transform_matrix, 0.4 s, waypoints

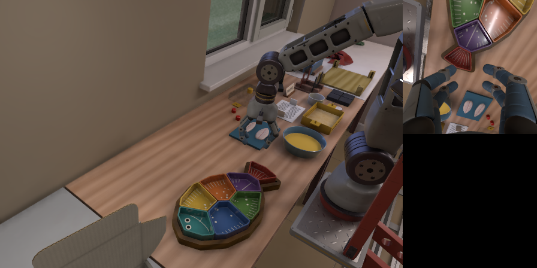R 603 107 172, -2 -1 -100, 93 37 -2, 49, tips 18 -32 147, 18 32 146, -18 33 146, -18 -33 147. Base. Camera 301 889 752, 45 -68 -58, -79 -60 8
matrix: -0.372 0.928 -0.023 0.603 0.928 0.372 -0.009 0.107 0.000 -0.025 -1.000 0.172; gripper: 0.049; thumb: 0.018 -0.032 0.147; index: 0.018 0.032 0.146; middle: -0.018 0.033 0.146; ring: -0.018 -0.033 0.147
base: 0.000 0.000 0.000

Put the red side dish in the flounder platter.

done
